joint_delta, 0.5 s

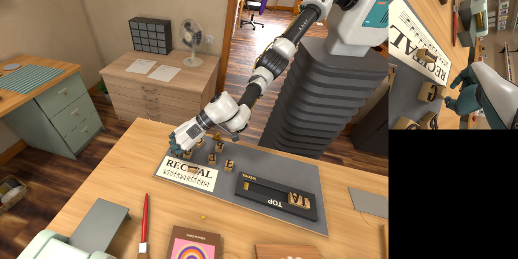R joints 35 31 42 -17 -49 10, 502 -663 55, -26 -52 -81, 90 -44 0, 9, tips 16 30 124, 15 65 125, 7 44 74, -10 40 65, -21 39 59. Torso joints 458. Base. Camera 908 -552 559, -70 -9 -70, -15 99 2

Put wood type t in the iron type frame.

R518488429458549540491t500504500i500497500m500500500r500500499l500500500 B500500500
